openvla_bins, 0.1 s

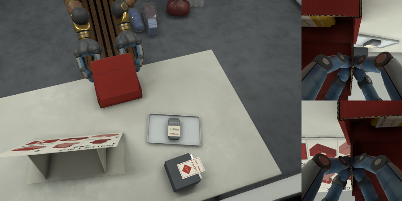R -264 -105 1032, 20 97 14, 77 -7 -63, 5, tips 0 -13 178, 12 0 179, 1 12 179, -12 0 179. L -78 -151 1059, 23 96 14, 54 -24 81, 6, tips 0 14 178, 11 0 178, 0 -12 178, -13 0 178. Base. Camera 992, 0 -49 -87

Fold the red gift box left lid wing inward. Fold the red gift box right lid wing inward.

127 128 134 114 130 126 0 128 128 128 128 128 128 128 128 128 128 128 128 127 128 134 116 132 126 0 129 127 128 128 128 128 128 128 128 128 128 128 128 128 128
